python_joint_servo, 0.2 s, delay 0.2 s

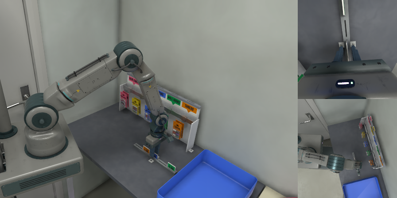R joints 9 53 1 105 -2 22 66, 549 -67 43, 0 0 -100, -95 -30 0, 26. Torso joints 609. Base. Camera -15 -847 906, 47 73 -50, 86 -50 8
arm.servo_j([0.149, 0.929, 0.017, 1.827, -0.038, 0.387, 1.157])
arm.gripper.move(0.026)
torso.move(0.609)
base.move(0.000, 0.000, 0.000)

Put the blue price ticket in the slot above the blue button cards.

arm.servo_j([0.148, 0.931, 0.015, 1.826, -0.034, 0.386, 1.163])
arm.gripper.move(0.000)
